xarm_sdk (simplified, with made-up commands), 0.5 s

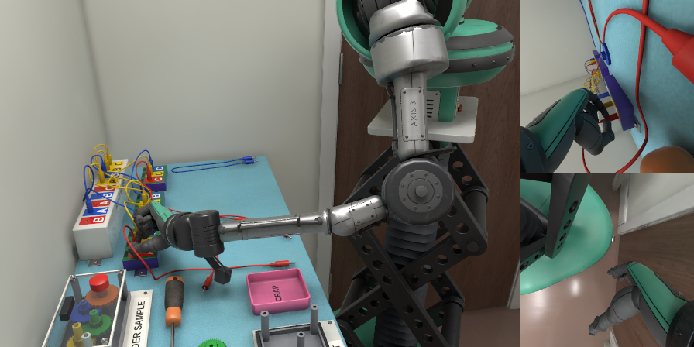R -22 -271 449, -68 -6 -73, 73 -6 -68, 96, tips 15 -12 123, 21 106 124, 4 106 125, -13 107 122, -28 104 102. L 443 431 847, 83 36 -42, -42 91 -3, 0, tips 17 -36 106, 18 -57 108, 7 -45 63, -10 -43 56, -22 -42 51. Base. Camera -104 953 1319, 40 -81 -42, -90 -43 -3
right.set_servo_cartesian([-21.8, -270.8, 449.4, -137.2, 4.6, 89.7])
right.set_gripper_position(850)
right.move_thumb(15.0, -12.1, 123.0)
right.move_index(21.1, 105.7, 124.2)
right.move_middle(4.0, 106.4, 125.3)
right.move_ring(-12.5, 106.7, 121.6)
right.move_little(-28.2, 104.4, 102.2)
left.set_servo_cartesian([443.1, 430.7, 846.7, -175.5, 65.3, -151.4])
left.set_gripper_position(0)
left.move_thumb(16.9, -36.4, 105.7)
left.move_index(18.4, -56.9, 107.9)
left.move_middle(6.7, -45.0, 63.3)
left.move_ring(-9.8, -42.6, 56.1)
left.move_little(-22.0, -41.9, 51.2)
base.move(0.0, 0.0, 0.0)

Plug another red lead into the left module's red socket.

right.set_servo_cartesian([-21.4, -270.4, 449.7, -137.1, 4.7, 89.7])
right.move_thumb(14.9, -12.0, 123.1)
right.move_index(21.1, 105.6, 124.3)
right.move_middle(3.9, 106.3, 125.3)
right.move_ring(-12.6, 106.7, 121.6)
left.set_servo_cartesian([441.1, 431.8, 831.9, -176.0, 64.9, -151.8])
left.move_thumb(20.5, -58.5, 90.6)
left.move_index(23.4, -35.0, 91.9)
left.move_middle(6.6, -45.2, 63.9)
left.move_ring(-9.9, -42.7, 55.8)
left.move_little(-21.4, -41.6, 52.0)
